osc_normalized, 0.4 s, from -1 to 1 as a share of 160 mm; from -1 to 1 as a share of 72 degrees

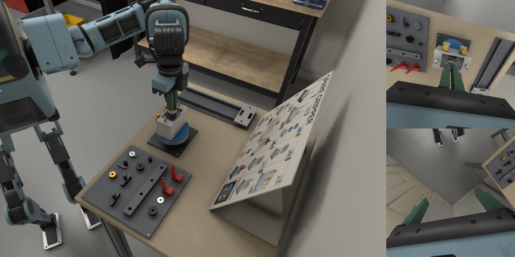R 429 -54 1186, 0 0 -100, 0 100 0, 110. L 353 496 1004, 0 0 -100, -53 85 0, 5. Base. Camera 904 254 1554, -59 34 -74, 47 88 3

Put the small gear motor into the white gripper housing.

[0.000, 0.000, 0.000, 0.000, 0.000, 0.000, -1.00, -0.020, 0.009, -0.006, -0.005, -0.005, 0.000, 1.00, 0.000, 0.000, 0.000]
